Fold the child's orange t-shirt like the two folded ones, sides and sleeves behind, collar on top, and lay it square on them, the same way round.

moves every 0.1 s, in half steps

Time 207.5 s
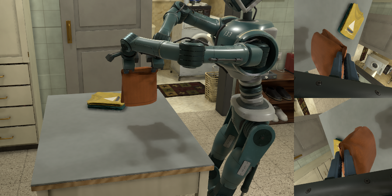C522 R508610618488574566513567427007e539548650 L477610611488575566486433573007e538568522

hold
L500498500502498500500
R496500502506496500500 L496498502506496502500
R492500504510492501500 L494498502510492503500
R490500505512490501500 L492498502512490503500
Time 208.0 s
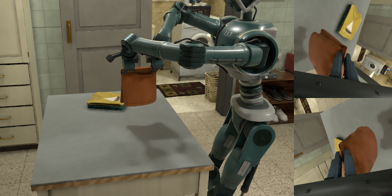C522 R508610618486572568515569429007e539548649 L476610611485572568485431570007e539569521

R489500509512492503500 L490498501512492503500
R489500511514492505500 L488500501512492503500
R485500511514490505500 L488500501514492505500
R483500511514490503500 L488500501516490505500
R483498511516490505500 L486500501516490505500
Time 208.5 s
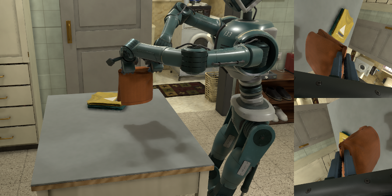C522 R504610621478563574518577439007e540549647 L474610612477563574482422560007e540573518

R483500513516490505500 L486500503516490505500
R481500515516488505500 L484498503516488505500
R479500517516488505500 L484500503516486505500
R477500517516486507500 L482498503516486507500
R475500519514486507500 L482500503516486507500
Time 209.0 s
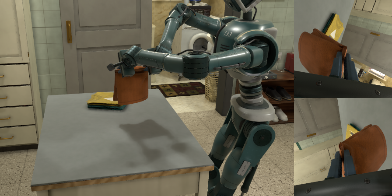C522 R499610625467551579520586453007e540549645 L469610613466551579480414547007e541577516

R473498518514486507500 L480500503514486507500
R471498520514484507500 L480500505514484507500
R471500520512484505500 L480500505512484507500
R471500520510484505500 L478500505510484505500
R469500522510482505500 L478498505510482505500
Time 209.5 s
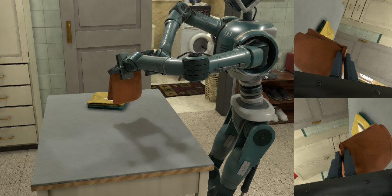C522 R491610630453540579521592466007e540548646 L464610614453540579480408534007e541578516

R467500522508482504500e493496524 L478500507508482504500
R465500522506482504500e486504533 L477500509506482502500
R465500522504482502500 L477502509504482502500
R462500524502480502500 L476502507502480502500e484390569
R462498524502480502500 L474500502502478502500e489406575
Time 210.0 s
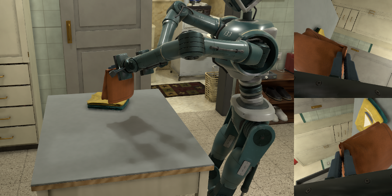C522 R482610636439535571523594474007e538547654 L458610616440534572478406526007e538559526

R462500524502480502500 L472502500502478500500
R460500524502480502500e491498542 L472500502502478502500
R458500524502480502500e487504549 L474500504500478502500e492468558
R458502524502480502500e489504547 L475500509500478502500e493480550
R459500522502478502500e491504548 L475502509502478500500e493488548
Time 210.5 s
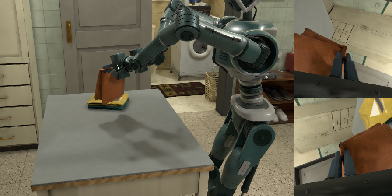C522 R471610642427533560525595480007e536547664 L451609618426532559475405520007e536547542

R459500522502478500500e493508552 L476502507502480500500e495490548
R458500524500480500500e495506548 L475500509500480502500e495494546
R459500522500480502500 L475500509500480502500e495496546
R459500520500480502500 L477502509500480500500e497496548
R461500520502482500500 L479502509500480500500e497500544
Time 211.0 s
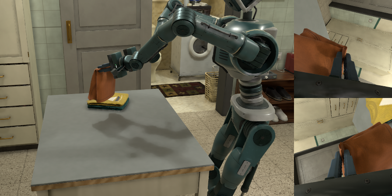C522 R460610648416531545528595485007e535548676 L445609620417531546473405515007e534546554

R463498520500484500500 L481500509500482500500e498502538
R465498518500484500500 L482500507502482500500e498506534
R467500516500484502500 L482502507500484500500e498508534
R467500514500484500500 L482500507500484500500e498508532
R469500514500486500500 L483498509500486500500e498508530
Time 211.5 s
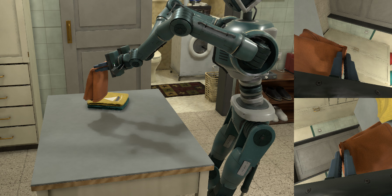C522 R451610652411531532529595490007e536548683 L440609622411531532471405510007e534547564

R473500512500488500500 L487500509500486500500e498510526
R477500511500488500500 L488500505500488500500
L492500504
R496500504
R500500500
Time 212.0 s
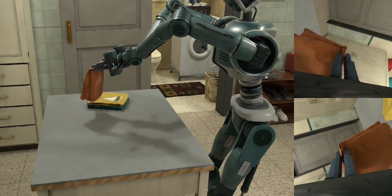C522 R446610655408531525530595492007e536548687 L438609624408531526470405508007e534549568

hold
hold
B500499500
B500496501
B501492502
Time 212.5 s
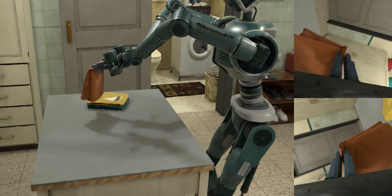C522 R446610655408531525530595492007e536548687 L438609624408531526470405508007e534549569

B501488503
R500500502 B501484505
B502479506
B502475507
B502472507
